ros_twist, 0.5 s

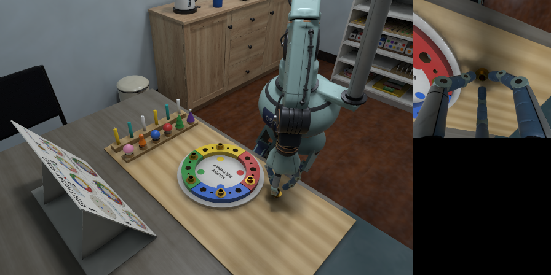R 352 225 54, 0 0 -100, 22 97 0, 27, tips 0 -22 146, 19 11 146, -18 11 146. Base. Camera 934 518 744, -54 -56 -63, -72 69 0

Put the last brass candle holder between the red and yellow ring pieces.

twist: {linear: {x: 0.000, y: 0.000, z: -0.027}, angular: {x: 0.00, y: 0.00, z: 0.00}}
gripper: {position: 0.019}
thumb: {thumb_x: 0.000, thumb_y: 0.007, thumb_z: -0.001}
index: {index_x: -0.008, index_y: -0.004, index_z: 0.000}
middle: {middle_x: 0.006, middle_y: -0.004, middle_z: 0.001}
cmd_vel: {linear: {x: 0.000, y: 0.000}, angular: {z: 0.000}}
